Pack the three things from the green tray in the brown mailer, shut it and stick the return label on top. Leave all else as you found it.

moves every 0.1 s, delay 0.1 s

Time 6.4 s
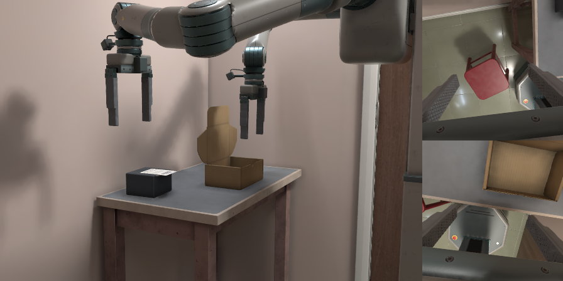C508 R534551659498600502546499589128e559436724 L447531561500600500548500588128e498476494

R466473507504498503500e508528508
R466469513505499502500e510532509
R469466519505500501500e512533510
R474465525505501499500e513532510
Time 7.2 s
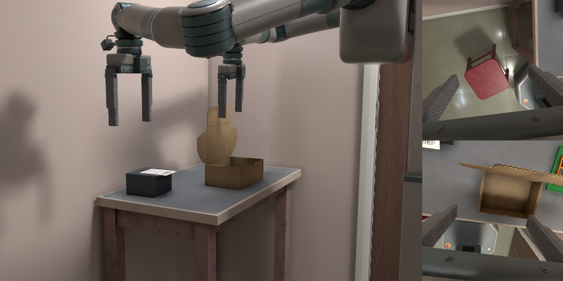C508 R516532670499599511545491589128e566453730 L447531561500600500548500588128e498476494

R501475533502502494500e512522506
R504480528501502494500e509517504
R505486522e508515503
R504490515501501497500e504509501
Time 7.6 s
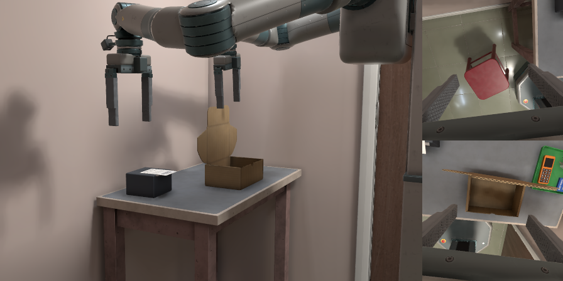C508 R516525680506599512546487588128e571460733 L447531562500600500548500588128e498476494

hold
hold
R501499501500500500500
hold
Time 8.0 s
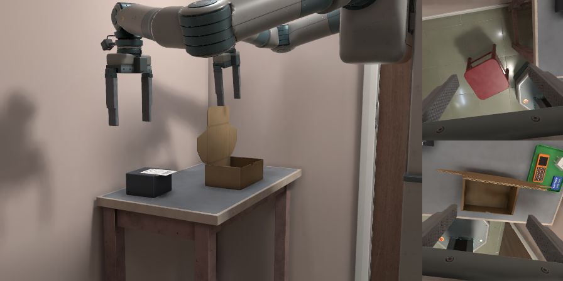C508 R516523682508599512547485587128e572462733 L447531561500600500548500588128e498476494

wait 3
R502499500
R503498500
R504498501
hold
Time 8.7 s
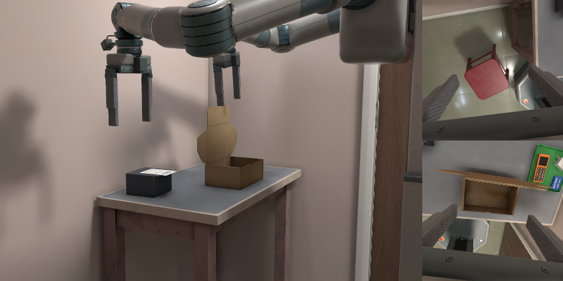C508 R516523682508599512547486587128e572463733 L447531561500600500548500588128e498476494

hold
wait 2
R501499500
R499499500
R495498499499499502500
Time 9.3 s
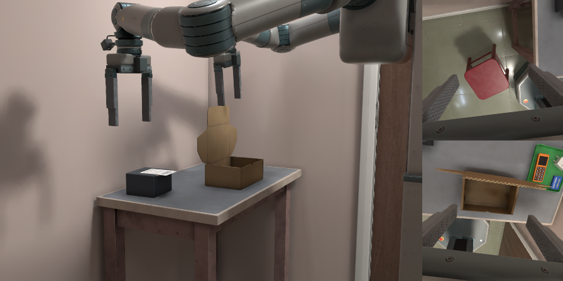C508 R517523683508599512547486587128e572462734 L447531561500600500548500588128e498476494

R489496499499498504500e497505496
R481494500498497506500e498511495
R473493500497496508500e497515493
R465491502497496510500e497517492
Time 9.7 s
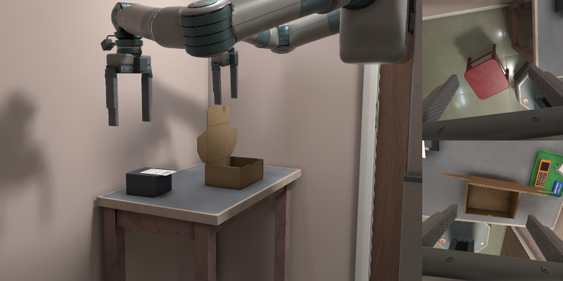C508 R512522682504599511545488588128e572463733 L447531561500600500548500588128e498476494

R459489504496495512500e497521490
R455487507496495513500e497524488
R452487512497495514500e497528486
R451486518497496515500e497530484
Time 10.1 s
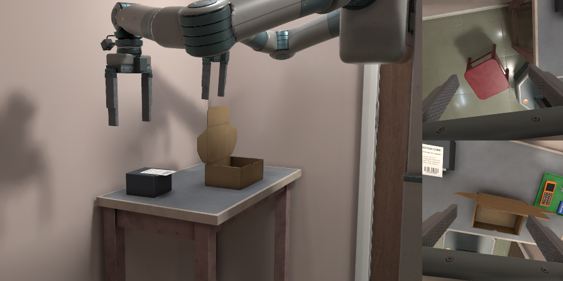C508 R500519683492599507541497591128e571469731 L446531561500600500548500588128e498476494

R451488526498497515500e499534483
R454490534499498514500e500535482
R458495543500499513500e501537480
R465501551501501512500e503538480
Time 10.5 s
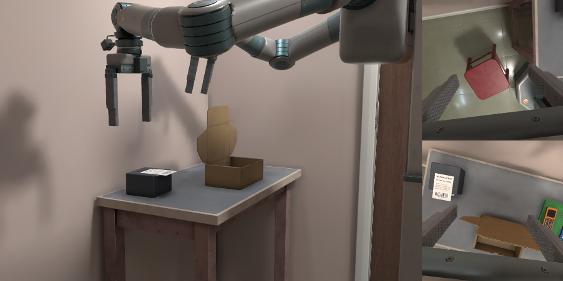C508 R484516691477597503538506592128e571479726 L447531561500600500548500588128e498476494

R473509558501502510500e505540478
R484519564502503507500e507540478
R494529568502504504500e508540476
R506541570503504501500e510540476
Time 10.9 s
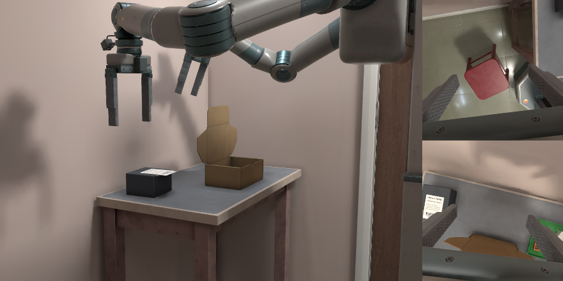C508 R475518708468595504539509592128e572490720 L447531561500600500548500588128e498476494

R517551569502505498500e511539475
R529560567502504494500e513538475
R539567561501504492500e513536475
R548572554501503490500e514534476
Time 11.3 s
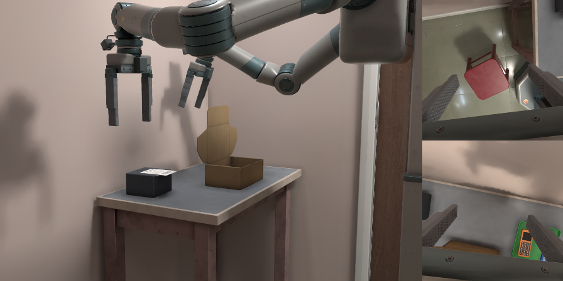C508 R479533729471595506543507590128e576502713 L447531561500600500548500588128e498476494

R554575545500503488500e514532476
R558575537499502487500e514528478
R559572528498501487500e513525479
R558567520498500487500e512522481
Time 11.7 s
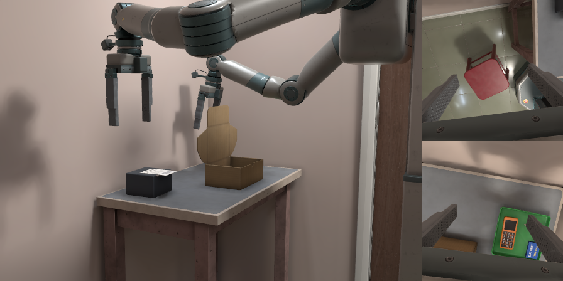C508 R495556743483598505545503589128e581513706 L447531561500600500548500588128e498476494

R555560514497499488500e511519483
R550552509497499490500e509516485
R543542505497499491500e508512488
R534533503498500493500e506508491
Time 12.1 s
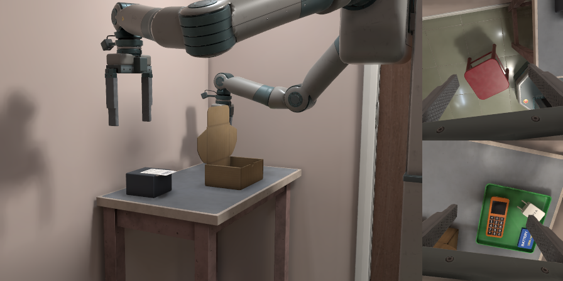C508 R511575747494600502545501589128e585520700 L447531561500600500548500588128e498476494

R524522501499500495500e503505494
hold
R507505500
hold
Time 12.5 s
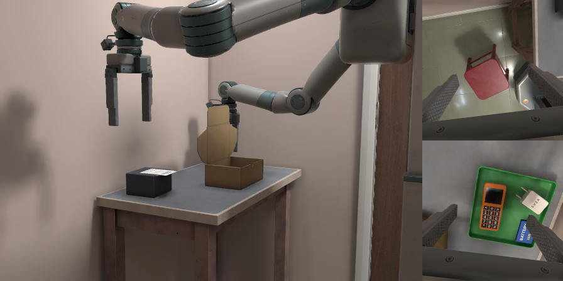C508 R518582748500600500545500589128e587523698 L447531561500600500548500588128e498476494

hold
hold
R502505500499500500460
R502511500499500500460
R502516501499500500460
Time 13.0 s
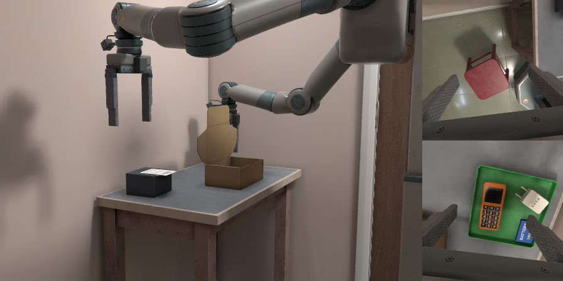C508 R518582748500600500545500589128e587523697 L447531561500600500548500588128e498476494

R502518501500500500460
R502518501
R502519500
R502519500
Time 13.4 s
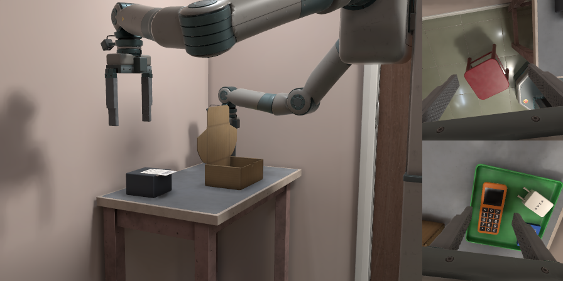C508 R519588748500600500545500589059e587523698 L447531562500600500548500588128e498476494

R502519500
R502519500
R502517500
R501512500
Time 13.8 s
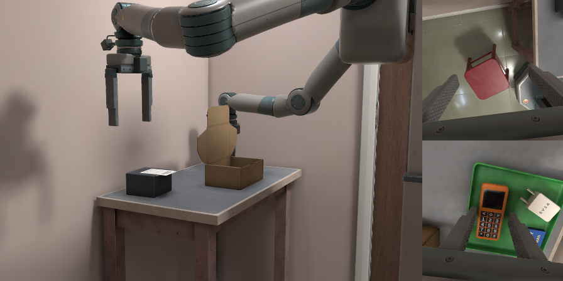C508 R519594748501600500545500589059e587523697 L447531561500600500548500588128e498476494

hold
R501502500
hold
R502499500500501500484
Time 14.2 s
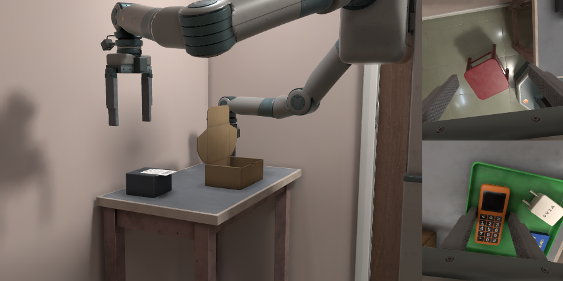C508 R519597748500600500545500589059e587523697 L447531561500600500548500588128e498476494

hold
hold
R501499500
R501499500500500501494
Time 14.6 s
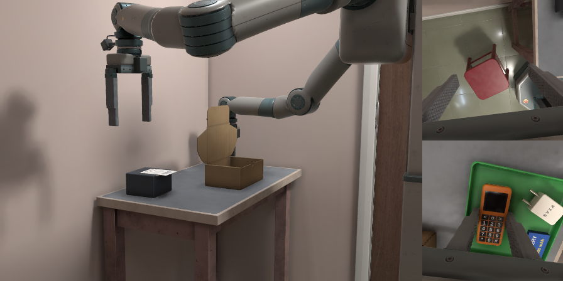C508 R519597748501600500546500589047e587523697 L447531561500600500548500588128e498476494

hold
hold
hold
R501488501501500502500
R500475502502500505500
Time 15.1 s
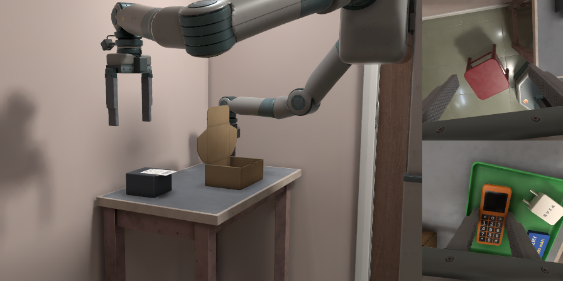C508 R519597748500600500545500589047e587523697 L447531561500600500548500588128e498476494

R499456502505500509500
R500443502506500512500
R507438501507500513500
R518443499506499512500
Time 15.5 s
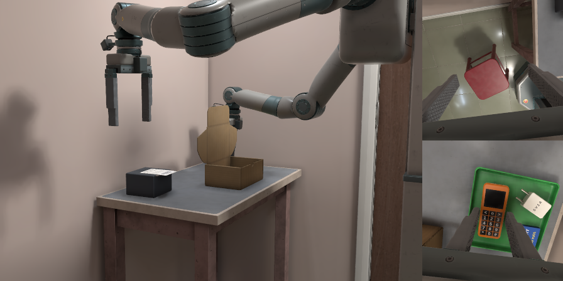C508 R518585748491599505545500589048e592527695 L447531562500600500548500588128e498476494

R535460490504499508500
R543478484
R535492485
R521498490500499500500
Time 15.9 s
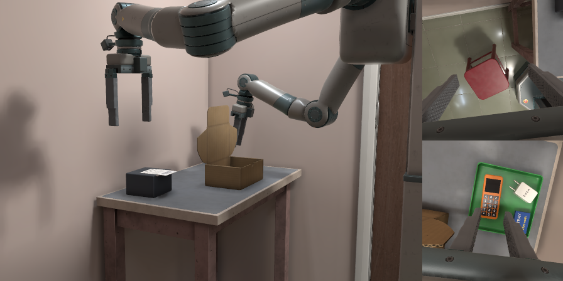C508 R527572746482598510545499589041e602533691 L447531561500600500548500588128e498476494

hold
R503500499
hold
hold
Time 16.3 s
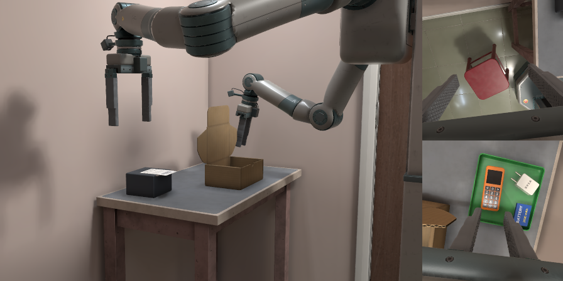C508 R530572744482598510544499590041e606536689 L446531561500600500548500588128e498476494

R500499501500500500509
R492500504498500496500
R483501508496500492512
R472507513493500488500
